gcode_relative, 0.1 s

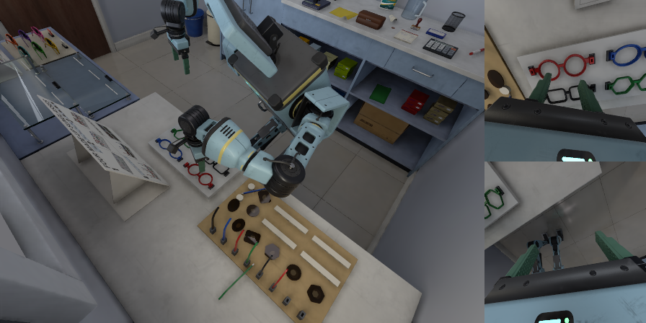R 401 -278 204, 0 0 -100, 0 -100 0, 110. L 529 155 83, 1 0 -100, -14 -99 0, 52. Base. Camera 702 662 793, -35 -49 -80, -85 52 6

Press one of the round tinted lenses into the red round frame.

T2 G91 G1 X-7.9 Y21.9 Z-0.6 A0.0 B0.2 C-3.0 S52.2
